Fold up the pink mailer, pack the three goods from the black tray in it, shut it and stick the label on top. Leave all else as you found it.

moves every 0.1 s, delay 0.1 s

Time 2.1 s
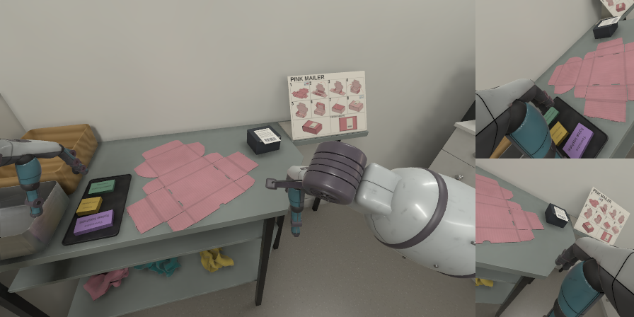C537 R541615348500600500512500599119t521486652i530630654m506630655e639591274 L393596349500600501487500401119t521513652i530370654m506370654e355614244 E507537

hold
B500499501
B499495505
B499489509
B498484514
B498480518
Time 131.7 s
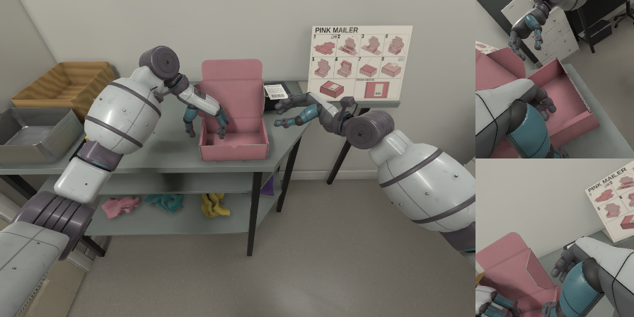C546 R540601394412544518516491598057t521520653i530597654m506597654e639610261 L475612396492600503401492488072t521487653i529391655m506397654e406602306 E500546

R511521503498495499500t500489500i500511500m500511500 L471468491500484499500
R506523504498495499500t500488500i500511500m500511500 L462479494500482499500
R502524504498495500500t500488500i500511500m500511500 L457486497500482499500
R498524503498495500500t500488500i500511500m500511500 L454492501500482499500
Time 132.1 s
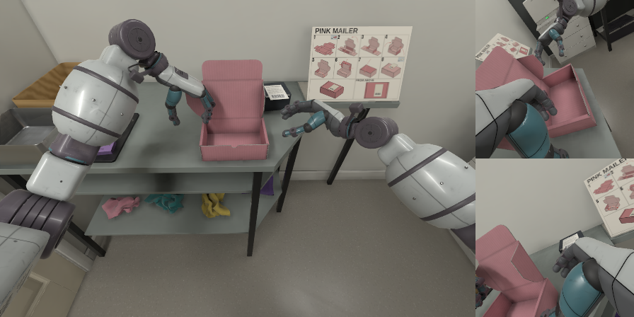C546 R544610395411545510508494599085t521506653i530611654m506611655e640609262 L462599393492600502406493465069t521487653i529397655m506397654e396602301 E500546

R495523502498495499500t500489500i500510500m500511500 L454496505501482499500
R493523503498495499500t500489500i500510500m500511500 L454500509501482499500
R490522503498495500500t500490499m500511500 L455501512501482499500
R489518502498496500500t500490497i500510497m500511498 L456503515500482499500e488501489
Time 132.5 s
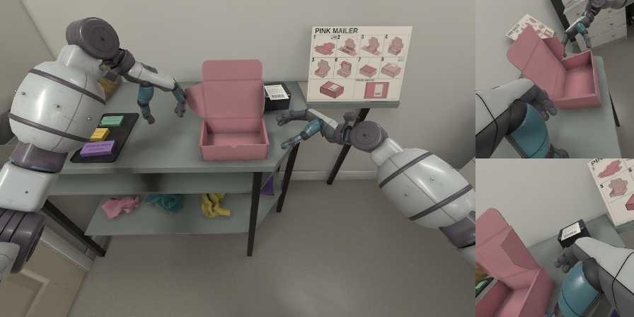C546 R542620396411545502500496600115t521490653i530625654m505625655e634613265 L442597396494600501419496441069t521487653i529397655m506397654e386602295 E500546

R490514501498497499500t500489495i500511495m500510496 L456504516501481499500
R495508500499498499500t500488494i500513493m500511494 L458505517501481499500
R498503499t502488493i500512493m500511493 L458506519501482500500
Rt507488493i500511492m500511492 L459507521501482500500
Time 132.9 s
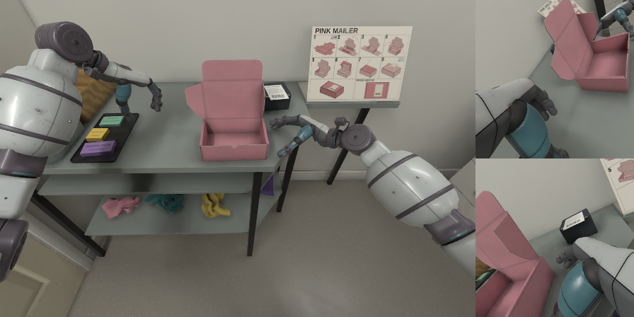C546 R539625396411546497496498600119t521477647i530638649m505639650e632615266 L423599403496600500439498421069t521487653i529397655m506397654e382601291 E500546

R500501500t501491494i500509493m500509493 L460509522501482500500
Rt497495497 L461511523502482500500
Rt496498498 L462511524502482500500
L463513524501482499500
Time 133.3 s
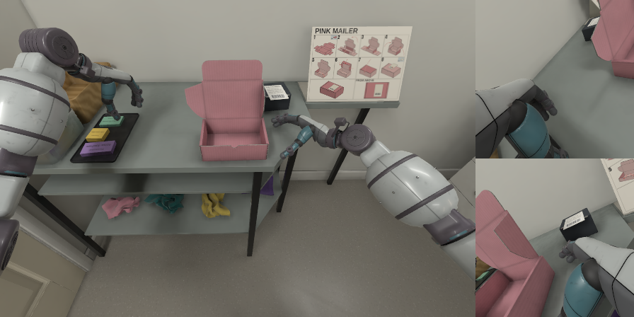C546 R539625396411546497496499600119t522467641i530648641m505649642e632615266 L406603413498600500463499407069t521487653i529397655m506397654e381600291 E500546

R500500500 L464515525501481499500
L466518525502481500500
L469522525502482500500
L475531521502484500500
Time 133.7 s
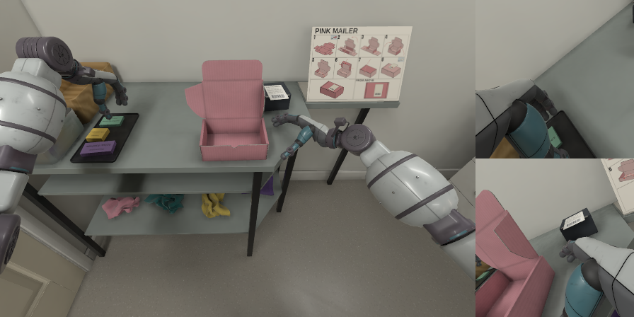C546 R539625396411546497496499600119t521467640i530649641m505650642e632615266 L390610423500600500490500400069t521487653i529397655m506397654e383599294 E500546

L481535517501486501500
L490524510501492501500
L498509504
L501501500
